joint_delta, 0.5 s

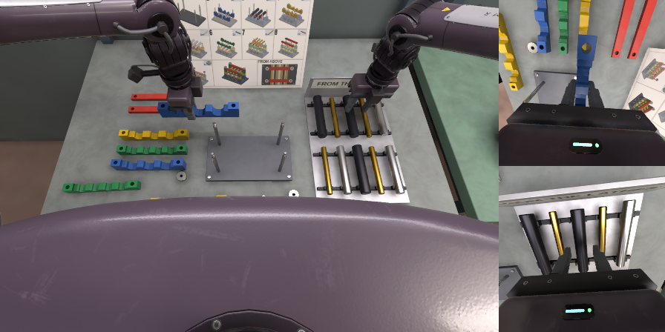R joints 95 43 -125 75 -60 11 -57, 547 -332 65, 0 1 -100, 0 -100 -1, 42. L joints 98 35 -112 98 -72 4 62, 487 156 132, 0 0 -100, 100 0 0, 22. Torso joints 831. Base. Head 0 68. Camera 114 -1 660, 37 0 -93, 0 -100 0

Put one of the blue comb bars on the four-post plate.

R495498499496504499500500 L538332498506518544673478 T504 B500500500
